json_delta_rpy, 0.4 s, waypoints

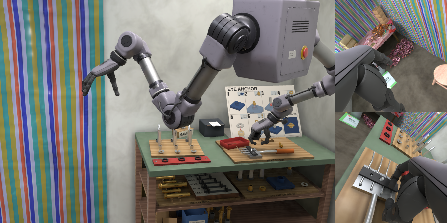R 220 -382 54, 1 2 -100, 75 67 3, 11, tips 16 28 108, 22 64 110, 5 43 74, -11 40 66, -27 37 59. L 507 353 383, 5 0 -100, -68 -73 -4, 96, tips 15 12 123, 26 -105 124, 5 -106 125, -16 -106 122, -40 -102 103. Base. Camera -596 1169 704, 65 -70 -28, -73 -69 3

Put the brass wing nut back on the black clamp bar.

{"right": {"position": {"x": -21.7, "y": -77.8, "z": 0.1}, "rotation": {"roll": 0.0, "pitch": 0.0, "yaw": -1.3}, "grip": 0.10, "thumb": {"thumb_x": -0.1, "thumb_y": -0.3, "thumb_z": -0.1}, "index": {"index_x": 0.0, "index_y": -1.3, "index_z": 0.0}, "middle": {"middle_x": 0.0, "middle_y": 0.0, "middle_z": 0.1}, "ring": {"ring_x": -0.1, "ring_y": 0.0, "ring_z": 0.1}, "little": {"little_x": -0.3, "little_y": -0.1, "little_z": 0.1}}, "left": {"position": {"x": 0.1, "y": 0.1, "z": 0.2}}, "base": {"forward": 0.2, "left": 0.1, "turn_left": 0.0}}
